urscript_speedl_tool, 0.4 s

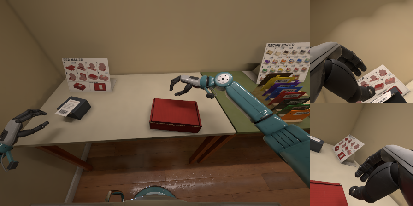R 104 387 435, -57 82 6, -66 -50 56, 22, tips 15 28 124, 21 65 125, 4 65 125. L -523 430 287, 40 43 81, -11 90 -42, 36, tips 15 -21 124, 22 -73 125, 4 -72 125. Base. Head 0 48. Camera 566, 0 74 67, 100 0 0

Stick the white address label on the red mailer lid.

speedl(in_tool([0.000, 0.000, 0.000, 0.00, 0.00, 0.00]), a=5) # right
rq_move(197) # right
set_thumb([0.000, 0.000, 0.000]) # right
set_index([0.000, 0.000, 0.000]) # right
set_middle([0.000, 0.000, 0.000]) # right
speedl(in_tool([0.000, 0.000, 0.000, 0.00, 0.00, 0.00]), a=5) # left
rq_move(159) # left
set_thumb([0.000, 0.000, 0.000]) # left
set_index([0.000, 0.000, 0.000]) # left
set_middle([0.000, 0.000, 0.000]) # left
set_base([-0.012, 0.069, -0.012])
set_head([0.00, 0.00])
